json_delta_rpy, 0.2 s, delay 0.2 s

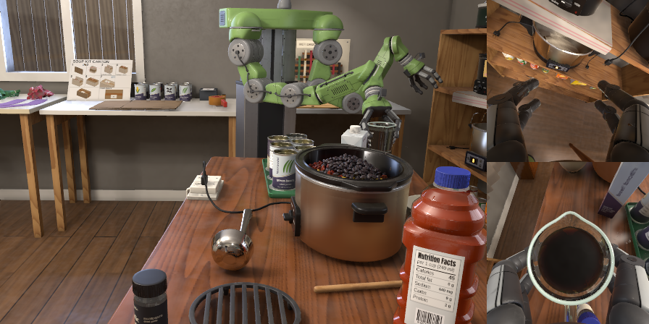R 692 28 133, 61 -21 -76, -33 -94 0, 70, tips 18 -41 146, 18 45 147, -18 46 147, -18 -40 146. L 281 625 239, 38 60 -70, 92 -17 35, 91, tips 18 54 146, 18 -53 147, -18 -54 147, -18 54 146. Base. Camera 1856 -965 444, -89 38 -26, 39 92 1

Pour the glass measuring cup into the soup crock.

{"right": {"position": {"x": 3.2, "y": -39.0, "z": 20.7}, "rotation": {"roll": -0.3, "pitch": 0.2, "yaw": 1.6}, "grip": 0.44}}
